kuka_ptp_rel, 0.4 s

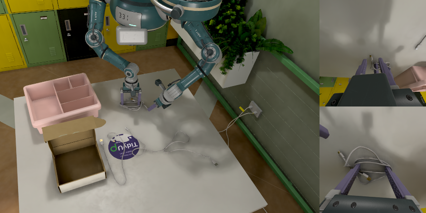R joints 45 -7 -106 70 -131 70 62, 200 55 763, 0 0 -100, 48 -88 1, 76. L joints 53 60 -105 94 -75 42 -97, 208 187 807, -19 -47 -86, 92 -39 1, 35. Torso joints 634. Camera 1058 471 1762, -66 -19 -72, -38 92 10

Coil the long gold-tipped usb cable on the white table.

R: PTP_REL {A1 0.20, A2 0.06, A3 -0.23, A4 0.11, A5 0.09, A6 -0.17, A7 -1.20}
R: GRIP(77.6)
L: PTP_REL {A1 0.44, A2 -0.44, A3 0.10, A4 -0.78, A5 0.01, A6 1.41, A7 -1.11}
